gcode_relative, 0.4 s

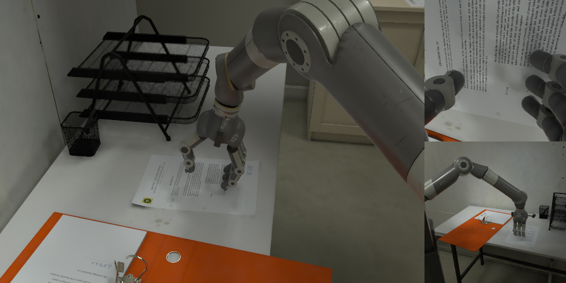R 27 -696 50, 16 -15 -98, -72 66 -22, 69, tips 0 -47 176, 30 45 178, 0 45 178, -30 45 178. Camera 526 38 752, -47 -68 -57, -82 58 -1

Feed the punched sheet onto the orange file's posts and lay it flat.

G91 G1 X-0.5 Y-11.0 Z-15.7 A0.0 B0.0 C0.0 S70.0
